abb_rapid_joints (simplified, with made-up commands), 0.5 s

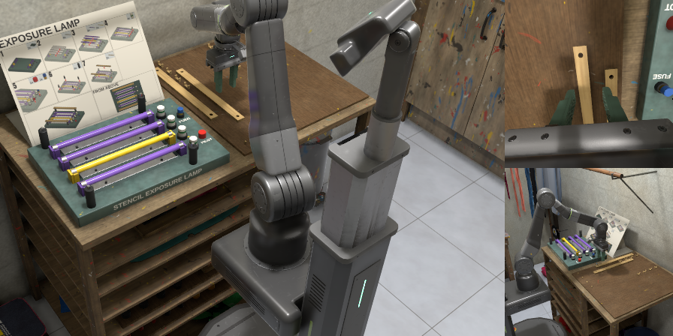R joints 14 32 82 1 66 -15, 521 -184 105, -1 1 -100, 0 100 1, 39. Torso joints 354. Base. Camera -704 769 1135, 57 -50 -65, -63 -78 5
MoveAbsJ [14.4,32.1,82.5,0.5,65.8,-14.6], v10, fine, tool0;
g_MoveTo 39.5;
Set_torso [353.7];
Set_base [0.0,0.0,0.0];

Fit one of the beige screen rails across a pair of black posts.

MoveAbsJ [15.4,35.8,83.9,0.2,60.4,-15.5], v100, fine, tool0;
Set_base [-0.1,-0.2,0.0];
